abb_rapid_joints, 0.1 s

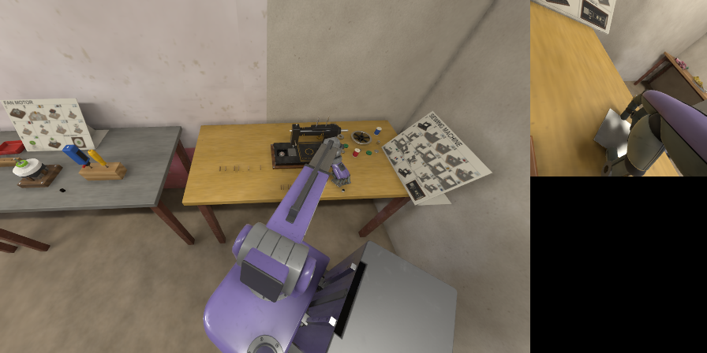R joints 83 74 207 -33 -91 119, 14 -635 803, 0 0 -100, -95 31 0, 28, tips 15 14 110, 15 80 110, 6 34 82, -9 30 75, -17 31 66. Torso joints 697. Base. Head -55 53. Camera -3 108 1669, 34 -49 -80, -82 -57 0
MoveAbsJ [83.5,73.7,207.5,-33.1,-91.0,119.4], vmax, fine, tool0;
g_MoveTo 27.6;
Set_thumb [15.1,14.4,109.6];
Set_index [15.3,79.7,110.4];
Set_middle [6.5,34.3,82.0];
Set_ring [-8.5,30.5,74.6];
Set_little [-17.5,31.2,66.1];
Set_torso [697.3];
Set_base [0.0,0.0,0.0];
Set_head [-55.2,53.1];

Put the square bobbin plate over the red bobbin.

MoveAbsJ [83.6,73.9,206.7,-33.1,-91.2,119.2], vmax, fine, tool0;
g_MoveTo 12.3;
Set_thumb [16.1,20.9,108.7];
Set_index [16.3,73.7,109.5];
Set_middle [6.5,33.4,77.9];
Set_ring [-8.6,29.7,71.4];
Set_little [-16.5,30.9,64.0];
Set_base [0.0,0.2,0.0];
